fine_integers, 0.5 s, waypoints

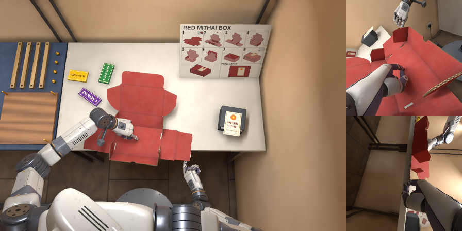R 298 -312 792, 70 -43 -57, 60 78 15, 0, tips 33 78 95, 29 110 122, 5 40 64, -10 37 58, -22 38 54. L 452 45 821, 2 16 -99, 11 98 16, 0, tips 32 -78 95, 29 -111 121, 6 -41 64, -10 -38 59, -22 -38 55. Base. Camera 131 -194 2188, 29 0 -96, 0 -100 0
29804,-31203,79151,7835,20458,-2050,0,3258,7809,9463,2890,11014,12152,536,4002,6402,-981,3734,5845,-2215,3790,5439,45189,4496,82107,1811,31195,2453,0,3213,-7794,9462,2871,-11062,12137,571,-4050,6366,-985,-3783,5859,-2224,-3792,5467,0,0,0

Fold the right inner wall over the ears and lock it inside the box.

32028,-31193,79265,9251,18289,1849,0,3306,7813,9467,2933,11024,12146,534,4004,6393,-983,3739,5836,-2181,3747,5396,45066,5219,80957,1899,31104,3260,0,3204,-7788,9460,2866,-9343,12528,574,-4058,6368,-987,-3785,5846,-2204,-3713,5482,-1,1,2
